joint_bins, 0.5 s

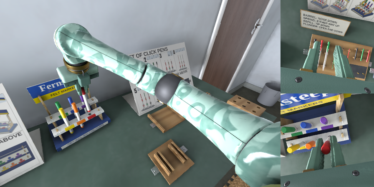R joints 92 14 -55 79 102 -131 91, 654 -86 197, 35 5 -94, 13 -99 0, 13. L joints 105 100 -64 127 128 -107 63, 416 443 242, 42 0 -91, 0 -100 0, 26. Torso joints 205. Base. Head -33 37. Camera 200 -48 482, 67 -44 -60, -55 -84 0

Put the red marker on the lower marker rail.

100 129 130 136 95 148 114 0 128 128 128 128 128 128 128 61 128 128 128 128 128 128
